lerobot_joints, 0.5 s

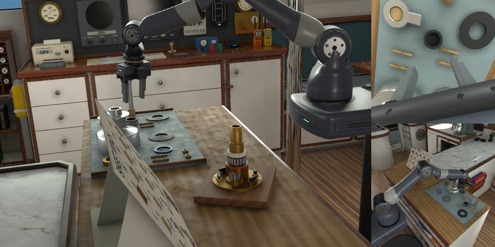R joints 16 63 44 -7 67 44, 677 -208 981, 8 -14 -99, -85 -52 1, 58. Torso joints 581. Base. Camera 770 1362 1368, -16 -94 -30, -98 19 -6
{"j1.pos": 16.5, "j2.pos": 63.0, "j3.pos": 43.7, "j4.pos": -7.0, "j5.pos": 66.6, "j6.pos": 44.4, "grip.pos": 53, "t1.pos": 580.9, "forward.pos": 0.0, "left.pos": 0.0, "turn_left.pos": 0.0}

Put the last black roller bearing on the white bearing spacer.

{"j1.pos": 19.3, "j2.pos": 71.2, "j3.pos": 36.3, "j4.pos": -7.1, "j5.pos": 64.8, "j6.pos": 42.3, "grip.pos": 53, "t1.pos": 581.0, "forward.pos": 0.0, "left.pos": 0.1, "turn_left.pos": 0.0}
